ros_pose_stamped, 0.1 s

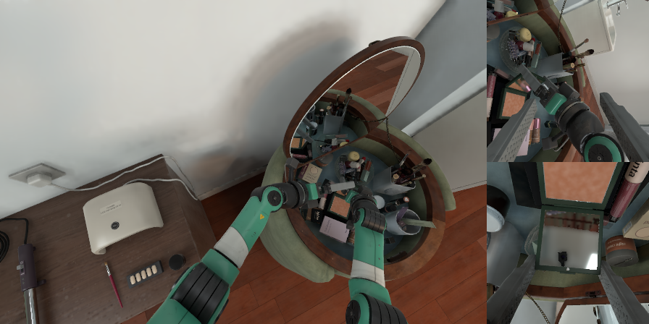R 466 -404 106, 62 -29 -73, 42 91 0, 75. L 415 -268 267, 23 -88 -41, -10 -44 89, 80. Base. Head 0 69. Camera 256 0 874, 36 0 -93, 0 -100 0
right_pose: {position: {x: 0.4661, y: -0.4040, z: 0.1057}, orientation: {x: 0.202, y: 0.908, z: -0.080, w: 0.359}}
right_gripper: {position: 0.0752}
left_pose: {position: {x: 0.4149, y: -0.2682, z: 0.2667}, orientation: {x: 0.840, y: 0.018, z: 0.126, w: 0.527}}
left_gripper: {position: 0.0800}
base: {forward: 0.0000, left: 0.0000, turn_left: 0.000}
head: {pan: 0.000, tilt: 1.200}

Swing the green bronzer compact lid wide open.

right_pose: {position: {x: 0.4660, y: -0.4044, z: 0.1008}, orientation: {x: 0.203, y: 0.908, z: -0.079, w: 0.358}}
right_gripper: {position: 0.0657}
left_pose: {position: {x: 0.4123, y: -0.2702, z: 0.2719}, orientation: {x: 0.845, y: 0.005, z: 0.118, w: 0.521}}
base: {forward: -0.0001, left: 0.0001, turn_left: 0.000}
